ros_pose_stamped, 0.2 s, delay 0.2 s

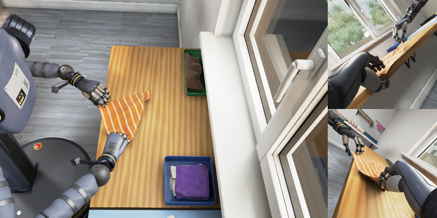R 449 -70 803, 14 53 -84, 22 81 54, 0, tips 18 49 123, 21 61 125, 4 49 125, -12 52 120, -28 52 109. L 351 145 760, 59 -39 -70, -58 40 -71, 36, tips 15 -22 124, 21 -73 125, 4 -74 125, -12 -74 122, -27 -77 109. Base. Camera 577 -668 1846, 4 59 -80, 100 0 5
right_pose: {position: {x: 0.4489, y: -0.0704, z: 0.8027}, orientation: {x: 0.127, y: 0.951, z: 0.281, w: 0.036}}
right_gripper: {position: 0.0000}
right_thumb: {thumb_x: 0.0177, thumb_y: 0.0490, thumb_z: 0.1235}
right_index: {index_x: 0.0214, index_y: 0.0611, index_z: 0.1253}
right_middle: {middle_x: 0.0039, middle_y: 0.0493, middle_z: 0.1252}
right_ring: {ring_x: -0.0120, ring_y: 0.0516, ring_z: 0.1203}
right_little: {little_x: -0.0281, little_y: 0.0522, little_z: 0.1088}
left_pose: {position: {x: 0.3512, y: 0.1451, z: 0.7597}, orientation: {x: -0.431, y: 0.816, z: -0.339, w: 0.184}}
left_gripper: {position: 0.0361}
left_thumb: {thumb_x: 0.0152, thumb_y: -0.0222, thumb_z: 0.1244}
left_index: {index_x: 0.0210, index_y: -0.0730, index_z: 0.1254}
left_middle: {middle_x: 0.0042, middle_y: -0.0736, middle_z: 0.1253}
left_ring: {ring_x: -0.0124, ring_y: -0.0741, ring_z: 0.1220}
left_little: {little_x: -0.0271, little_y: -0.0768, little_z: 0.1093}
base: {forward: 0.0000, left: 0.0000, turn_left: 0.000}

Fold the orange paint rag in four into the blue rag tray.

right_pose: {position: {x: 0.4490, y: -0.0704, z: 0.8026}, orientation: {x: 0.127, y: 0.951, z: 0.281, w: 0.036}}
right_thumb: {thumb_x: 0.0169, thumb_y: 0.0634, thumb_z: 0.1169}
right_index: {index_x: 0.0202, index_y: 0.0522, index_z: 0.1223}
right_middle: {middle_x: 0.0049, middle_y: 0.0441, middle_z: 0.1230}
right_ring: {ring_x: -0.0121, ring_y: 0.0517, ring_z: 0.1203}
right_little: {little_x: -0.0280, little_y: 0.0521, little_z: 0.1088}
left_pose: {position: {x: 0.3522, y: 0.1385, z: 0.7598}, orientation: {x: -0.459, y: 0.800, z: -0.333, w: 0.196}}
left_gripper: {position: 0.0370}
left_thumb: {thumb_x: 0.0151, thumb_y: -0.0209, thumb_z: 0.1240}
left_index: {index_x: 0.0211, index_y: -0.0733, index_z: 0.1254}
left_middle: {middle_x: 0.0042, middle_y: -0.0728, middle_z: 0.1253}
left_ring: {ring_x: -0.0125, ring_y: -0.0738, ring_z: 0.1220}
left_little: {little_x: -0.0272, little_y: -0.0769, little_z: 0.1093}
